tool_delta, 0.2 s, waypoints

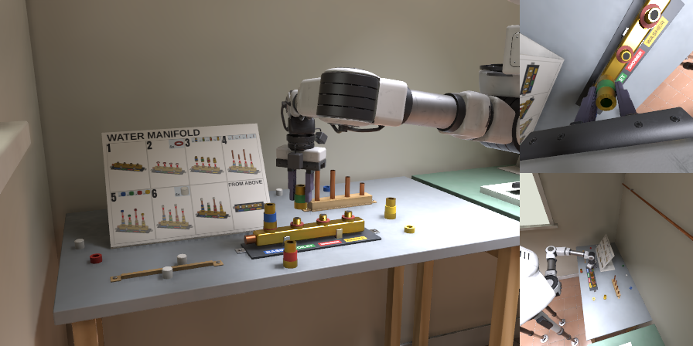R 93 353 1178, 0 100 0, 89 0 -46, 30. Base. Camera 1292, 0 24 97, 100 2 0

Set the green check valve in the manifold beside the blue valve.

R485497523500500500470 B500500500
